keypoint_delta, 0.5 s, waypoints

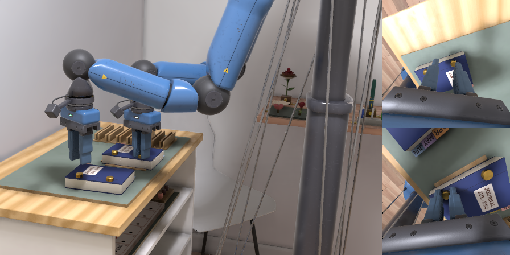R -117 500 1474, 0 100 0, -82 0 57, 16. L -249 450 1282, 0 100 0, -73 0 68, 30. Base. Camera 1412, 1 27 96, 100 -4 0

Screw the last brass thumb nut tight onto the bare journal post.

R500499500508501488491501511 L500500500 B500500500
